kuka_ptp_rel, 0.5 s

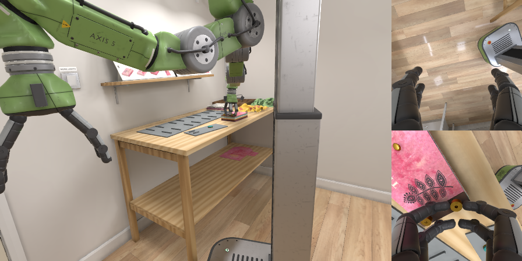R joints 79 14 28 49 44 -115 -163, 199 -660 38, 9 6 -99, -55 84 0, 20, tips 19 -19 130, 18 17 130, -18 10 131, -18 -10 130. L joints 56 -30 88 52 124 142 124, 290 509 194, 0 0 -100, -56 -83 0, 126, tips 18 74 147, 18 -74 147, -18 -74 147, -18 74 147. Torso joints 793. Base. Camera -43 743 324, 32 -91 -25, -95 -31 -7

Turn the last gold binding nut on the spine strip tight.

R: PTP_REL {A1 -0.06, A2 -2.99, A3 4.40, A4 -1.64, A5 -3.71, A6 6.97, A7 41.54}
R: GRIP(0.0)
R: SET_thumb({thumb_x 0.0, thumb_y 12.3, thumb_z -5.6})
R: SET_index({index_x 0.0, index_y -16.3, index_z -8.2})
R: SET_middle({middle_x 0.0, middle_y -14.9, middle_z -10.0})
R: SET_ring({ring_x 0.0, ring_y 14.5, ring_z -10.0})
